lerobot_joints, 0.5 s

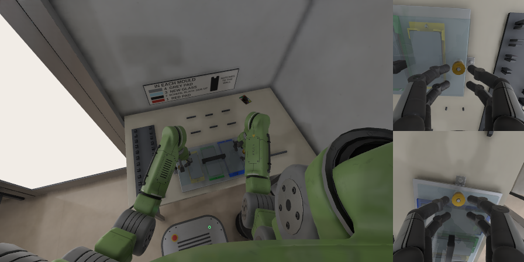R joints 24 -22 46 74 138 121 -76, 397 -335 50, -1 0 -100, -98 -19 0, 33, tips 18 -24 147, 18 25 147, -18 24 146, -18 -24 147. L joints -33 0 22 79 136 126 79, 419 -21 51, 0 0 -100, -1 100 0, 33, tips 19 24 147, 18 -24 146, -18 -25 147, -18 24 146. Torso joints 832. Base. Head -15 58. Camera 99 -19 838, 51 -14 -85, -26 -97 0
{"right_j1.pos": 23.6, "right_j2.pos": -22.0, "right_j3.pos": 45.8, "right_j4.pos": 74.0, "right_j5.pos": 138.4, "right_j6.pos": 121.4, "right_j7.pos": -76.0, "right_grip.pos": 26, "right_thumb_x.pos": 18.1, "right_thumb_y.pos": -24.5, "right_thumb_z.pos": 146.8, "right_index_x.pos": 18.4, "right_index_y.pos": 24.8, "right_index_z.pos": 146.6, "right_middle_x.pos": -18.4, "right_middle_y.pos": 23.8, "right_middle_z.pos": 146.4, "right_ring_x.pos": -18.4, "right_ring_y.pos": -24.2, "right_ring_z.pos": 146.6, "left_j1.pos": -32.8, "left_j2.pos": -0.4, "left_j3.pos": 22.4, "left_j4.pos": 78.8, "left_j5.pos": 135.7, "left_j6.pos": 125.8, "left_j7.pos": 79.1, "left_grip.pos": 26, "left_thumb_x.pos": 18.5, "left_thumb_y.pos": 24.3, "left_thumb_z.pos": 146.6, "left_index_x.pos": 18.4, "left_index_y.pos": -24.3, "left_index_z.pos": 146.4, "left_middle_x.pos": -18.4, "left_middle_y.pos": -24.8, "left_middle_z.pos": 146.7, "left_ring_x.pos": -18.4, "left_ring_y.pos": 24.2, "left_ring_z.pos": 146.5, "t1.pos": 831.8, "forward.pos": 0.0, "left.pos": 0.0, "turn_left.pos": 0.0, "pan.pos": -14.9, "tilt.pos": 57.9}

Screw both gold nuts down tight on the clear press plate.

{"right_j1.pos": 26.4, "right_j2.pos": -27.5, "right_j3.pos": 54.4, "right_j4.pos": 68.7, "right_j5.pos": 140.0, "right_j6.pos": 117.8, "right_j7.pos": -145.1, "right_grip.pos": 21, "right_thumb_x.pos": 18.1, "right_thumb_y.pos": -20.5, "right_thumb_z.pos": 146.8, "right_index_x.pos": 18.4, "right_index_y.pos": 20.8, "right_index_z.pos": 146.6, "right_middle_x.pos": -18.4, "right_middle_y.pos": 20.3, "right_middle_z.pos": 146.4, "right_ring_x.pos": -18.4, "right_ring_y.pos": -20.2, "right_ring_z.pos": 146.6, "left_j1.pos": -31.7, "left_j2.pos": -1.5, "left_j3.pos": 17.8, "left_j4.pos": 86.3, "left_j5.pos": 134.1, "left_j6.pos": 128.5, "left_j7.pos": 144.7, "left_grip.pos": 21, "left_thumb_x.pos": 18.5, "left_thumb_y.pos": 20.3, "left_thumb_z.pos": 146.6, "left_index_x.pos": 18.4, "left_index_y.pos": -20.8, "left_index_z.pos": 146.4, "left_middle_x.pos": -18.4, "left_middle_y.pos": -20.8, "left_middle_z.pos": 146.7, "left_ring_x.pos": -18.4, "left_ring_y.pos": 20.7, "left_ring_z.pos": 146.5, "t1.pos": 831.2, "forward.pos": 0.1, "left.pos": -0.1, "turn_left.pos": 0.0, "pan.pos": -14.9, "tilt.pos": 57.8}
